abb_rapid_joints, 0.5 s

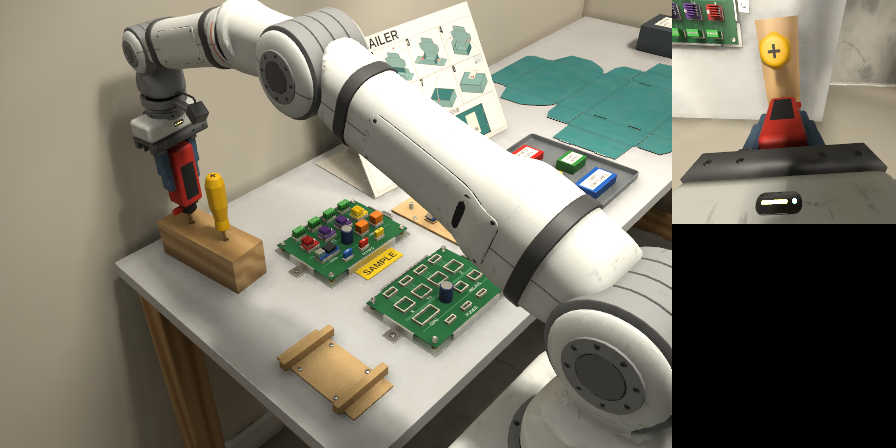R joints 2 67 40 0 73 -9, 808 -24 159, 0 0 -100, -12 99 0, 42. Torso joints 571. Base. Camera -37 409 715, 59 -55 -59, -70 -71 -4
MoveAbsJ [1.9,67.1,40.1,0.0,72.7,-9.0], vmax, fine, tool0;
g_MoveTo 41.8;
Set_torso [571.0];
Set_base [0.0,0.0,0.0];

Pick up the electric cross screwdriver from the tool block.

MoveAbsJ [1.9,64.6,37.0,0.0,78.2,-9.0], vmax, fine, tool0;
g_MoveTo 31.9;
